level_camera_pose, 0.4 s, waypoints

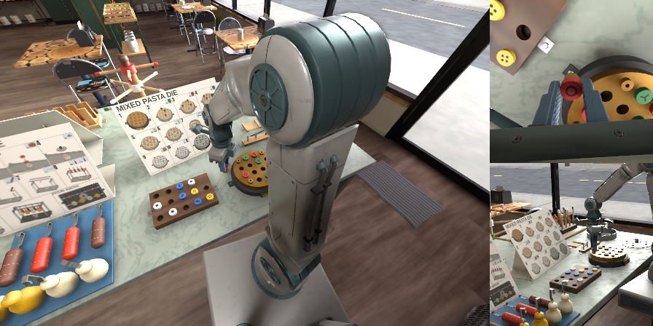R -76 514 409, -1 100 -1, 32 1 95, 24. Camera 627, 0 77 64, 100 0 0
R481629352499600499532501595024

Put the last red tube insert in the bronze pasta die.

R521628363500600499532501595010
